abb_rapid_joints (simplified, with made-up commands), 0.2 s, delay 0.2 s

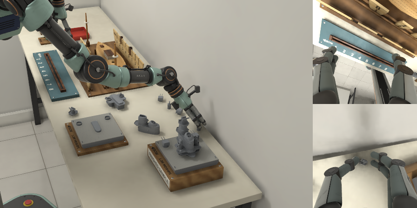R joints 24 21 49 -14 -53 123, 583 -561 36, 30 -53 -79, -57 -77 30, 26, tips 0 -22 145, 12 21 147, -12 21 147. L joints 24 3 91 3 -115 90, 530 257 181, 0 0 -100, 0 -100 0, 126, tips 0 75 145, 12 -74 147, -12 -74 147. Torso joints 837. Base. Camera -644 -1495 1041, 62 59 -52, 69 -72 1
T_ROB_R: MoveAbsJ [24.5,21.1,49.1,-14.2,-52.7,122.6], v10, fine, tool0;
T_ROB_R: g_MoveTo 25.7;
T_ROB_R: Set_thumb [0.0,-21.6,145.1];
T_ROB_R: Set_index [11.5,21.2,146.7];
T_ROB_R: Set_middle [-11.5,21.1,146.7];
T_ROB_L: MoveAbsJ [24.2,3.3,91.4,3.3,-115.4,90.1], v10, fine, tool0;
T_ROB_L: g_MoveTo 126.1;
T_ROB_L: Set_thumb [0.0,75.1,145.4];
T_ROB_L: Set_index [11.5,-74.1,146.5];
T_ROB_L: Set_middle [-11.5,-74.1,146.5];
Set_torso [837.3];
Set_base [0.0,0.0,0.0];

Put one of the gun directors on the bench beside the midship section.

T_ROB_R: g_MoveTo 8.3;
T_ROB_R: Set_thumb [0.0,-10.7,145.7];
T_ROB_R: Set_index [11.5,21.3,146.3];
T_ROB_R: Set_middle [-11.5,7.9,146.8];
